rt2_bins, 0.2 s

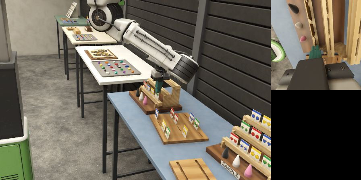R 675 158 119, 0 12 -99, 100 -1 0, 1. Base. Camera 50 -1043 671, 35 86 -38, 93 -36 5

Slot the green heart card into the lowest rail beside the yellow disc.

0 128 127 125 127 126 128 255 128 128 128
